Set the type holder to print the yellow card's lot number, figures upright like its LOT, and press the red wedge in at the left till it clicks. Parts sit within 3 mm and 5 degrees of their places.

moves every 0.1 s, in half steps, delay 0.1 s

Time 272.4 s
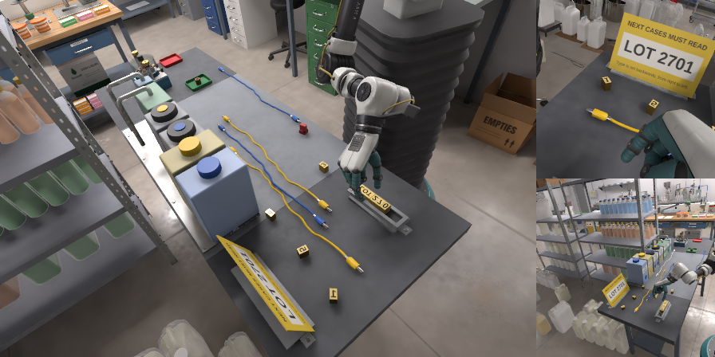C548 R536646368520595476423500436025t515520625i515574626m506544571r490541564l478539556e533624472

R401492503548482545500m500499503r500500502l500501503
R401496503546482545500r500500501l500500502
R404498504544482546500
R402498505544482548500
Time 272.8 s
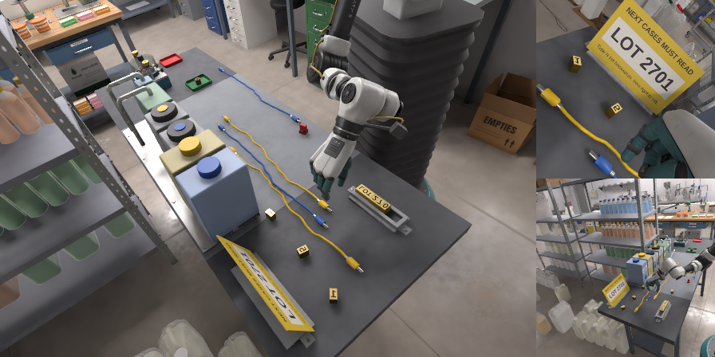C548 R515646370492599509431501427024t515520625i515574626m506543574r490540566l478539559e528618461

R400498505541482551500
R400500507539482551500
R405502508537482552500
R413502508534482549500
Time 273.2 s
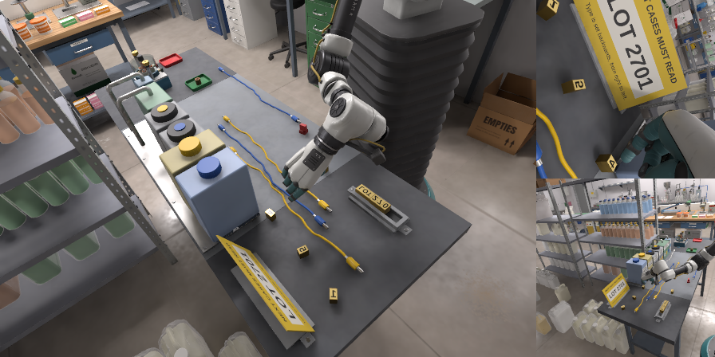C548 R494646372458585532440501420024t515520625i515574626m506543574r490540566l478539560e529615455

R433502506525486539500
R455500504516490527500
R480498503
R495496504502498506500
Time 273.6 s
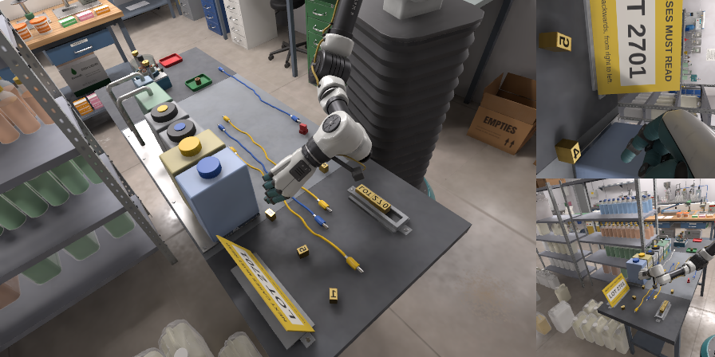C548 R483646372440570539446501416024t515520625i515574626m506543574r490540566l478539560e529615454

hold
hold
hold
B502501501
B508502504
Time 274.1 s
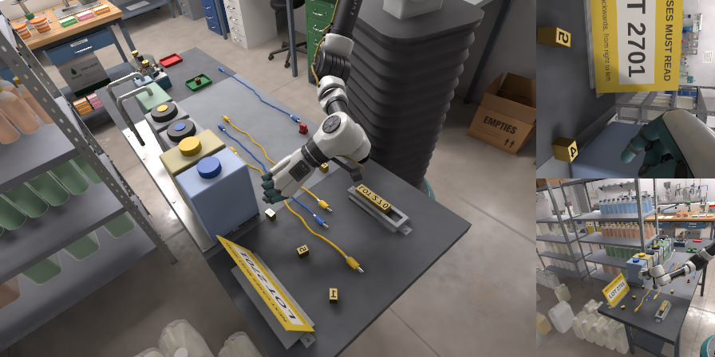C548 R483646373440570539446500416024t515520625i515574626m506543574r490540566l478539560e529615454

B517505509
B527508515
R506500492 B535511519
B541512522
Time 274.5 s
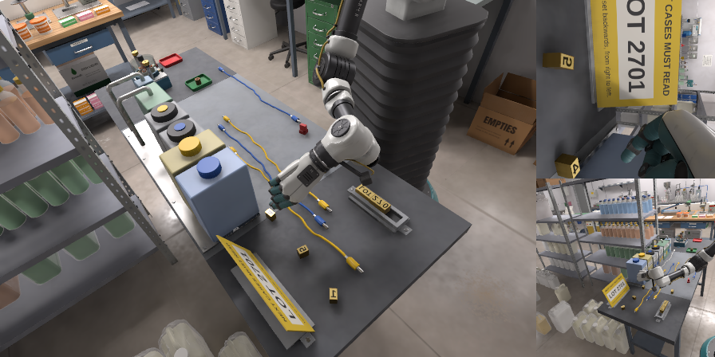C548 R491645363439570537449500414024t515520625i515574626m506543574r490540566l478539560e537615442

B545514524
B547515525
B547515525
B544514524
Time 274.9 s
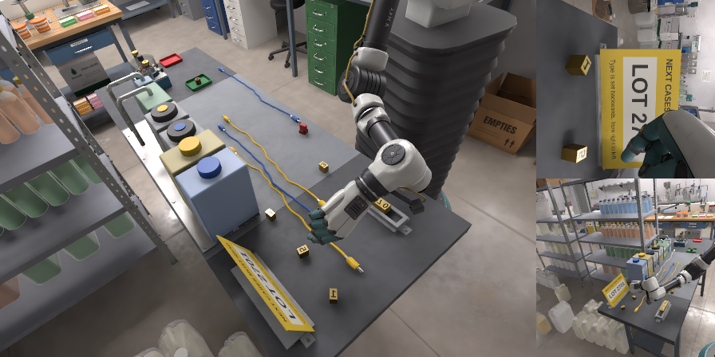C548 R513646338436570532455500411024t515520625i515574626m506543574r490540566l478539560e553615421

B541512523
B535510519
B528508515
B519506510
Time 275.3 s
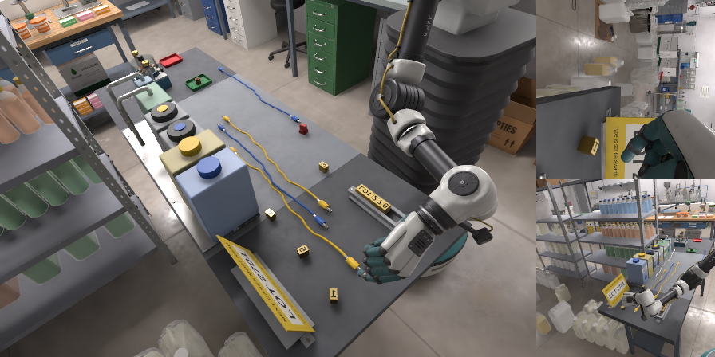C548 R533646318434570529461501408024t515520625i515574626m506543574r490540566l478539560e566615405

B510503506
hold
hold
hold
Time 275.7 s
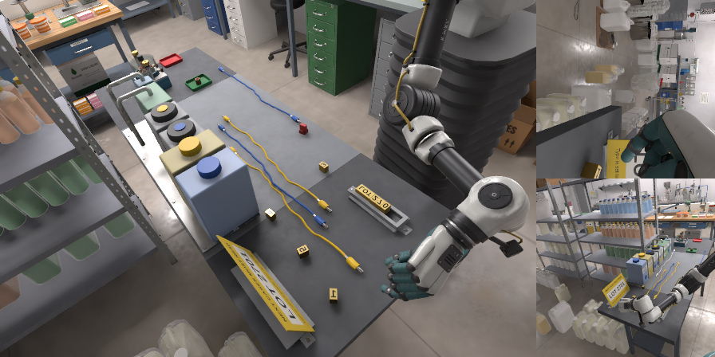C548 R538646314434570528462500407024t515520625i515574626m506543574r490540566l478539560e569615403

hold
hold
hold
hold
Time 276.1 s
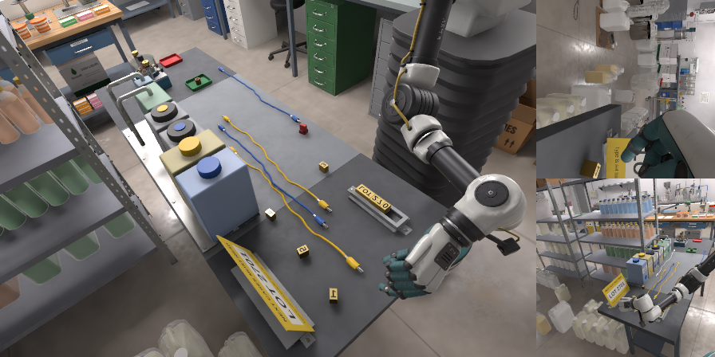C548 R538646314434570527462500407024t515520625i515574626m506543574r490540566l478539560e569615402

hold
R497496503
R485498504499494498500
R466502505499486496500
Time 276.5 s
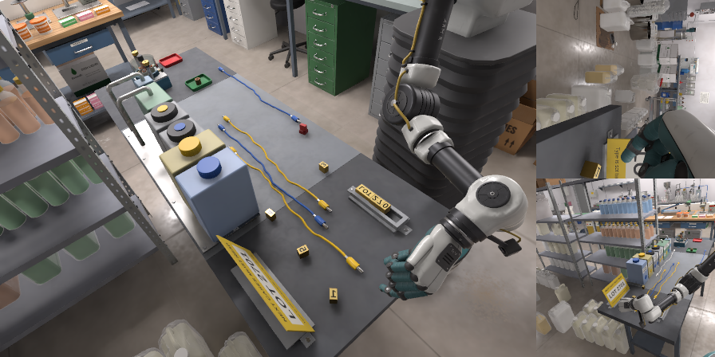C548 R538646314434570527462500407024t515520625i515574626m506543574r490540566l478539560e568615403

R435512506496472495500
R413520508496464493500
R415528509498464492500
R438528507498474492500
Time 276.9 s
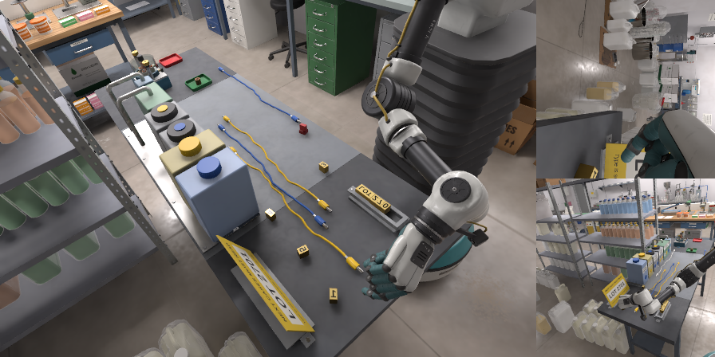C548 R524649314433573514480500402024t515520625i515574626m506543574r490540566l478539560e549610412

R470524504499486496500
R492516500
R504508499500498500500
hold
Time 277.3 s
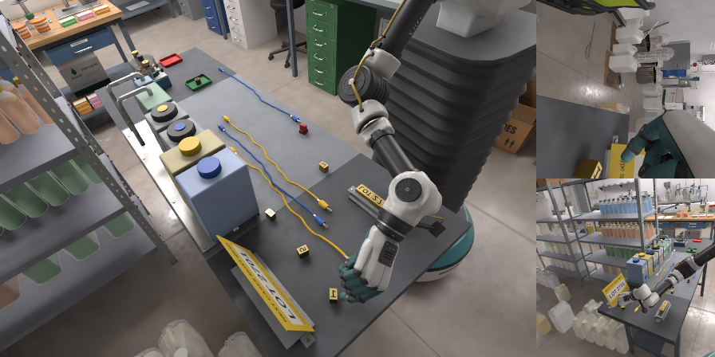C548 R518654314433574507489500401024t515520625i515574626m506543574r490540566l478539560e546608415

R501496502
hold
hold
hold
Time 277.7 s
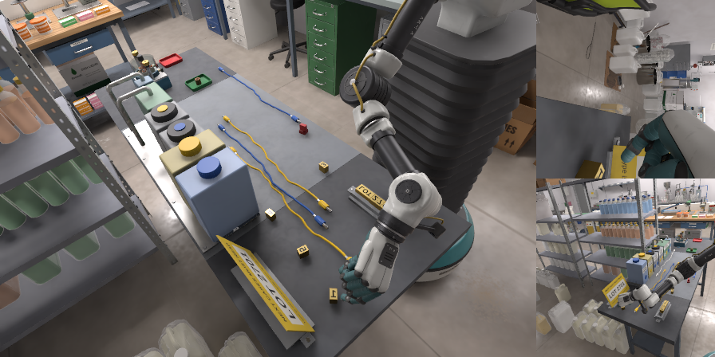C548 R518655314434574507490500401024t515520625i515574626m506543574r490540566l478539560e545608415

hold
hold
R502496501
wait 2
R498498501
R491500498
R484512496
R479522493
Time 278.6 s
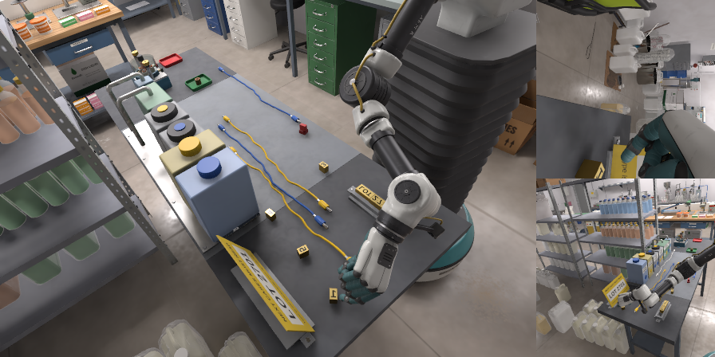C548 R517655314434574507489500401024t515520625i515574626m506543574r490540566l478539560e546608414

R482536495498502501500
R486538496t500506500i500494500
R494534500
R500520500t500506500i500494500
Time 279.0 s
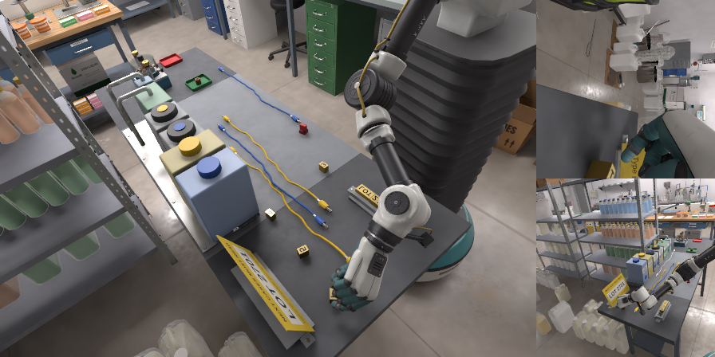C548 R513662313434574507489500401020t515523625i515571626m506543574r490540566l478539560e550610412

Rt500505500i500494500
Rt500505500i500494500
R501496502t500505500i500494500
Rt500501499i500497499
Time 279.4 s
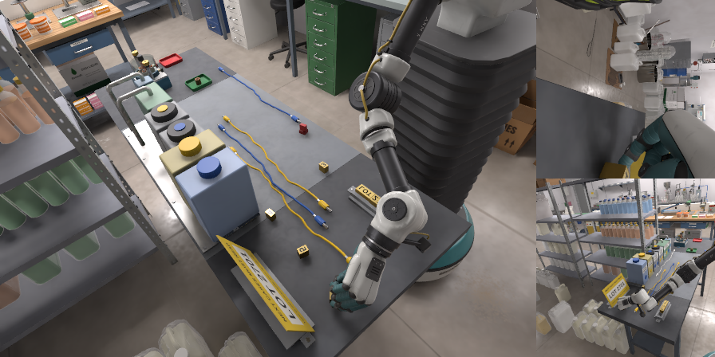C548 R513665313434574507489499401011t515528625i515565626m507543574r490540566l478539560e551611412

Rt500505498i500493498m500500499l501500499
Rt500510497i501490497m500500497r500500497l501501497
Rt501513497i502488497
Rm500500497r500500497l501500497
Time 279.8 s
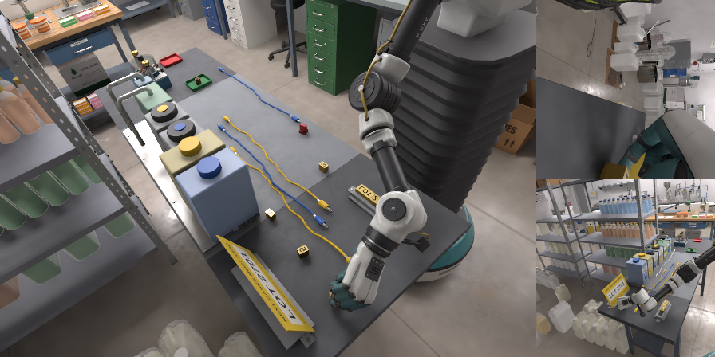C548 R513665313434574507489499401010t515529624i515563626m507543572r490540564l479540557e551611412

Rm500500497r500500497l501500498
R502490501m500500497l500500498
R500482500i501488496m500500497r500500497l500500498
R498466501502500501500
